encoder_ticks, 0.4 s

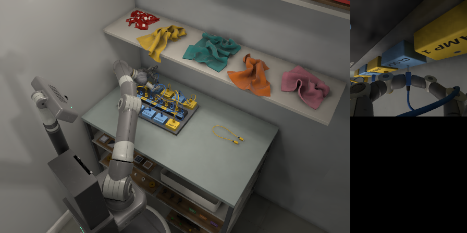R joints -36 57 34 56 -114 101 -11, 704 450 65, 70 -39 -60, 54 84 7, 5, tips 0 -16 157, 30 125 156, 0 13 161, -30 125 156. Torso joints 532. Base. Camera -233 -691 1381, 46 48 -74, 73 -69 0
1643,2697,2437,2681,751,3197,1918,5,0,-16,157,30,125,156,0,13,161,-30,125,156,532,0,0,2048

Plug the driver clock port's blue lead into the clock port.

1652,2704,2458,2685,726,3207,1921,0,0,-10,155,30,125,156,0,1,155,-30,125,156,532,0,0,2048
